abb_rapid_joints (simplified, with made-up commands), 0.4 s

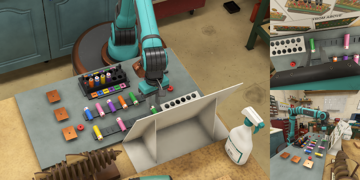R joints 7 13 83 3 77 157, 818 -80 101, 11 3 -99, 27 -96 0, 29. Base. Camera 1774 -478 1411, -61 20 -77, 26 96 5
MoveAbsJ [6.7,13.5,83.4,2.5,76.5,157.0], v10, fine, tool0;
g_MoveTo 28.7;
Set_base [0.0,0.0,0.0];

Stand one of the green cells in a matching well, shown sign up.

MoveAbsJ [5.0,15.7,82.0,2.3,74.4,164.1], v100, fine, tool0;
Set_base [-0.1,0.0,0.0];
